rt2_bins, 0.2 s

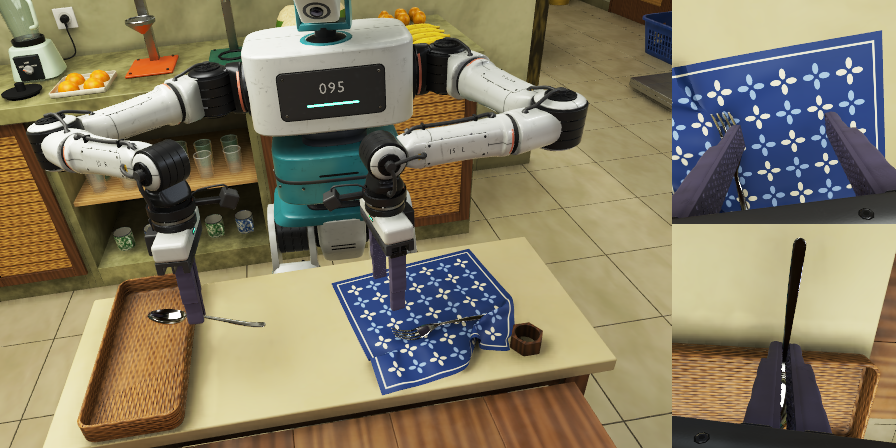R 471 -262 102, 9 -2 -100, 100 2 9, 6. L 408 60 61, 0 1 -100, -98 -21 0, 80. Base. Camera 1141 -35 694, -83 2 -55, 7 99 -8

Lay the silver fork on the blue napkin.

0 129 125 128 128 128 134 255 127 127 128 128 128 128 96 128 128 128
